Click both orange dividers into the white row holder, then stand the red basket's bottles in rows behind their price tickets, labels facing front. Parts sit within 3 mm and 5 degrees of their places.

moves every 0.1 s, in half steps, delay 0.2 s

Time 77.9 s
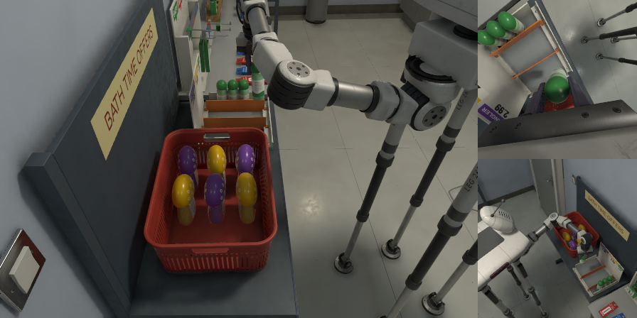C543 R513642513509600502593492464041e528601423

R510554610511558496500
R510560605512556498500
R509564597511552500500
R508562589511548500500
R505550569508538499500
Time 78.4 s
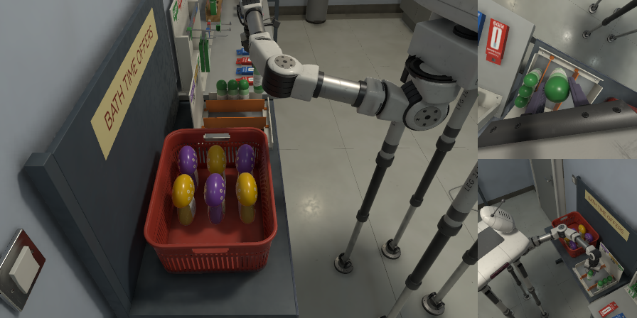C543 R516656543515599505560495420041e526611451

R501534549506526500500
R498516524504512500500
hold
hold
R499500498500500500500
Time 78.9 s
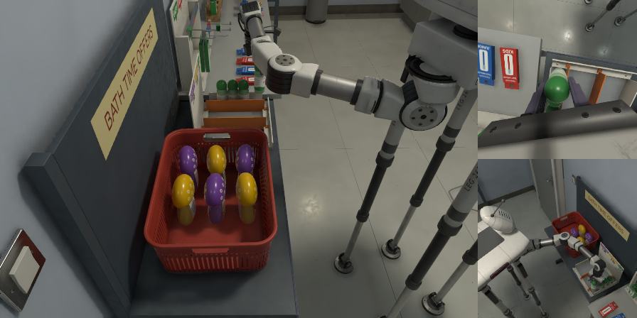C543 R517666557517598506538500407041e529618466

R500502500
R496518500
R491538499
R487554499
R487562499
